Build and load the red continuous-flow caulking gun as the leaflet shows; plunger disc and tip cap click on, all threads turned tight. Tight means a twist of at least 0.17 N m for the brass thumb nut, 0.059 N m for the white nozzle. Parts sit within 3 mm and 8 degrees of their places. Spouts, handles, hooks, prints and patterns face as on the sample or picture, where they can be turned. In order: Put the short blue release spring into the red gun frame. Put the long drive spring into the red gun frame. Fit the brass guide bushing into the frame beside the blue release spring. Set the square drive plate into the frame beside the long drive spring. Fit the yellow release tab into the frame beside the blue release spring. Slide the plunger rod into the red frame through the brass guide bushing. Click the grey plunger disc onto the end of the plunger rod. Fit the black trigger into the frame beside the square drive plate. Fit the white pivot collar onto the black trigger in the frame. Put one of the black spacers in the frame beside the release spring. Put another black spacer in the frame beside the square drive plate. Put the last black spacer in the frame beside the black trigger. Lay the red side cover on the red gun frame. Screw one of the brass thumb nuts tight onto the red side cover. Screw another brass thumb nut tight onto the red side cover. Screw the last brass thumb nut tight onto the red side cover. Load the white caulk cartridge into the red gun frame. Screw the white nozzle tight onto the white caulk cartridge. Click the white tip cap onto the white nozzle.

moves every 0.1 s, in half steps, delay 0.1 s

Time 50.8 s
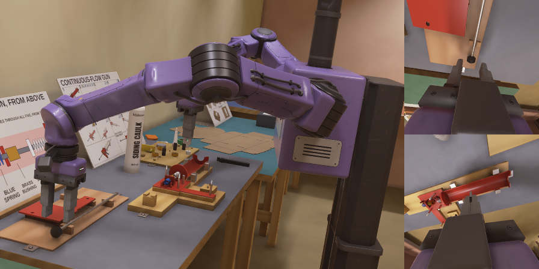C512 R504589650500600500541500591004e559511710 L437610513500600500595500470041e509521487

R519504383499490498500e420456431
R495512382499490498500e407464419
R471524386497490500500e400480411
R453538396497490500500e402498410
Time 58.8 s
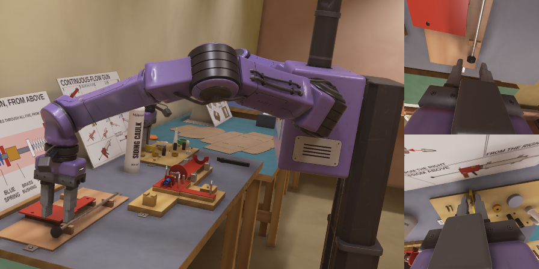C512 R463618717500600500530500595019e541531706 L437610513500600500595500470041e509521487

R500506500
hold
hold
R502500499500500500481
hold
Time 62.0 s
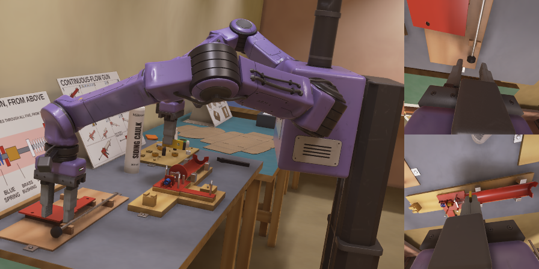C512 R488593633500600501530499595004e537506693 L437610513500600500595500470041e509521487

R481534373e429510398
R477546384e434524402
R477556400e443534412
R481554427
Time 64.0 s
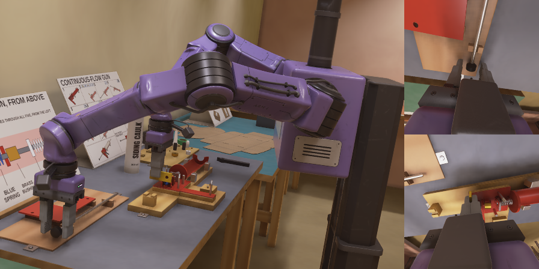C512 R483609603500600499530500595004e518512667 L437620513500600500595500470041e507525489

R498506501
R500508500
R500506500
R500504500
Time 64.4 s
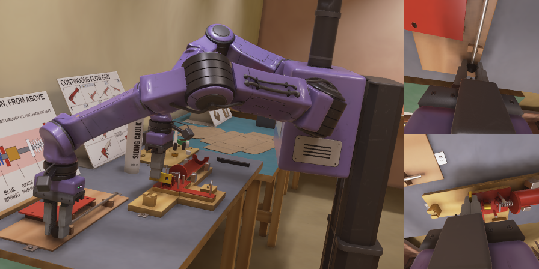C512 R483610604500600499530500595004e518513667 L437620513500600500595500470023e507526489

hold
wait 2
R500502500
R500504500
R500510500
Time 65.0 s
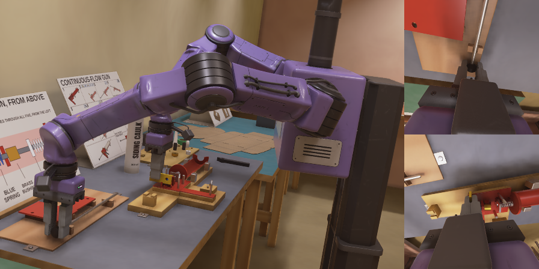C512 R483611604500600499530500595004e518513667 L437620513500600500595500470023e507526489

R500512500
R500512500
R500514500
hold
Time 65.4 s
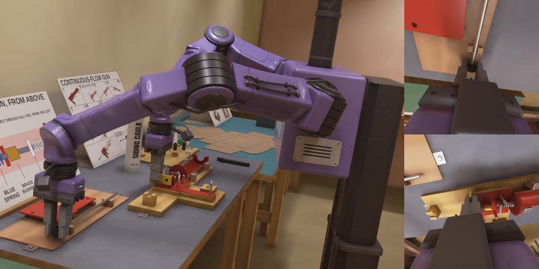C512 R483611604501600499530500595004e517514667 L437620513500600500595500470023e507526489

R500512500501500502500
hold
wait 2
R500506500
R500502500
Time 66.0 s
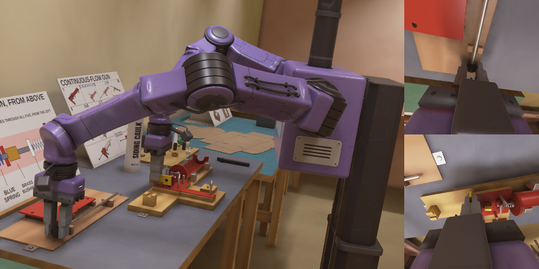C512 R483612604502600499530500595004e517514667 L437620513500600500595500470023e507526489

R500498500e500500500
R498494501e501500504
hold
hold
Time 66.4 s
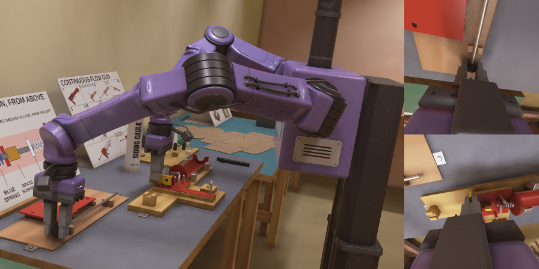C512 R483611604501600500530500595004e517514667 L437620513500600500595500470023e507526489

R500498500
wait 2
R500502500
R500504500501500502500
R500508500
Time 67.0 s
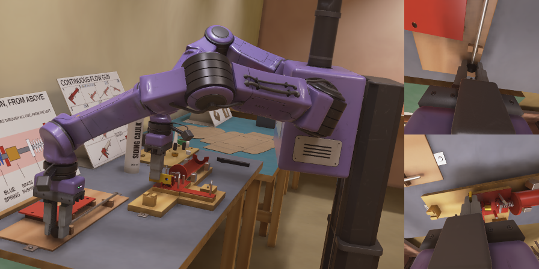C512 R483611604501600500530500595004e517514667 L437620513500600500595500470023e507526489

R500510500503500503500
R500508500
R500508500
hold
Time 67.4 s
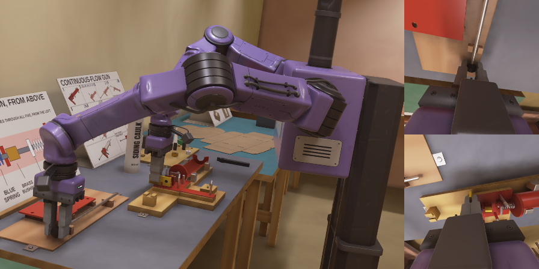C512 R483612604499600501530500595004e517514666 L437620513500600500595500470023e507526489

R500502500
hold
hold
R500500500500500500510
R500500500500500500508
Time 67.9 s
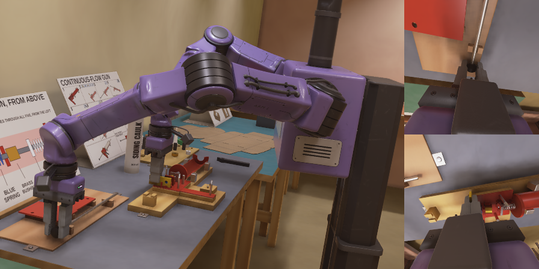C512 R483613604499600501530500595007e517514666 L437620513500600500595500470023e507526489

hold
hold
R500492500 L500498500e503504495
R500480500 L500492500
R500468500 L503480500
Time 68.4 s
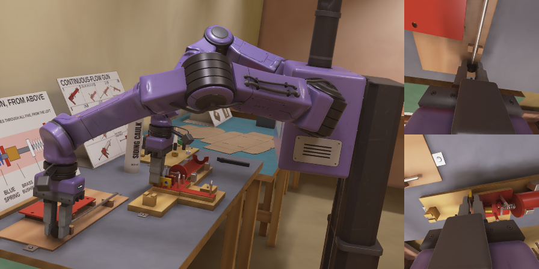C512 R483613604499600501530499595012e517514666 L437620513500600500595500470023e507526489

R502460499 L507466502
R500466500 L520456509
L538454518
R501492502 L557458525
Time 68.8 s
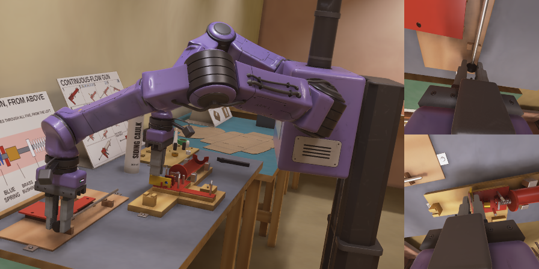C512 R483607603499600501530500595012e519511667 L438615513500600500595500470023e509524487

L574468532
L585480536e539468465
R500500500 L592490538e537476467
L589498538e533482470
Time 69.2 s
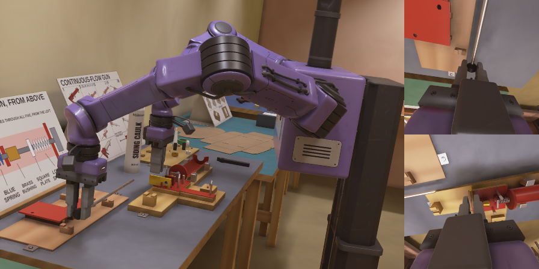C512 R483606604499600501530500595012e519510667 L449609518499600500595500470023e515516482

L583504538
L570508531
L552510522
L531506513
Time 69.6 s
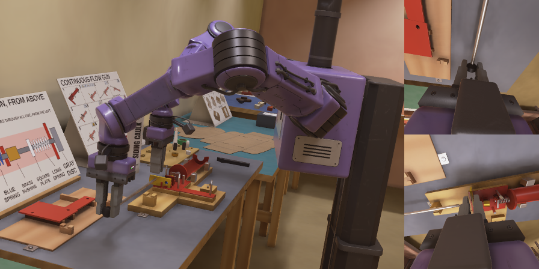C512 R483606603499600501530499595012e519510667 L463610524500600500595500470023e520513477

hold
L505502503
hold
L501500502
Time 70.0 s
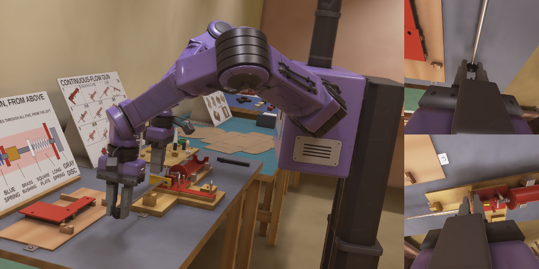C512 R483606603499600501530499595012e519510667 L467611525500600500595500470023e521513477

hold
hold
L498502501
L500508503
L499512506
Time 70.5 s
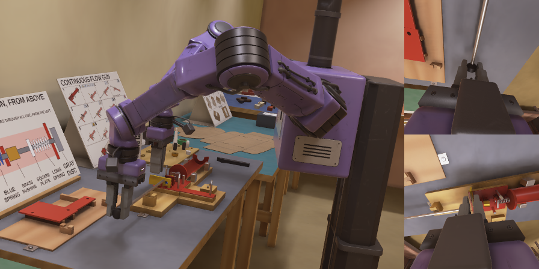C512 R483606603499600501530499595012e519510667 L467611526500600500595500470023e520513477

L501516507
L502514509
L503510510
L503504513500500503500
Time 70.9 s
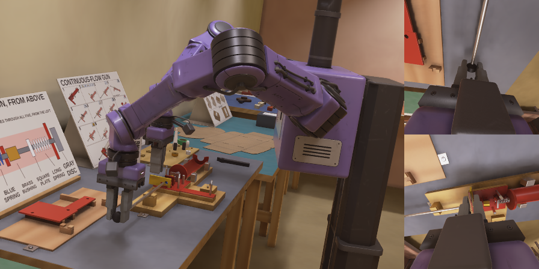C512 R483606604499600501530500595012e519510667 L467613527500600500595500470023e519514478

L504502515
L504500515
L504500515
L503500513
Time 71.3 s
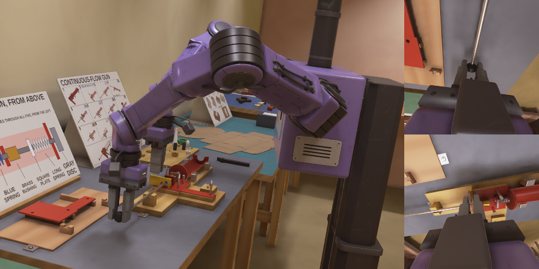C512 R483606604499600501530500595012e519510667 L468614529499600500595501470023e518513479

L503500510499500498500
hold
hold
hold
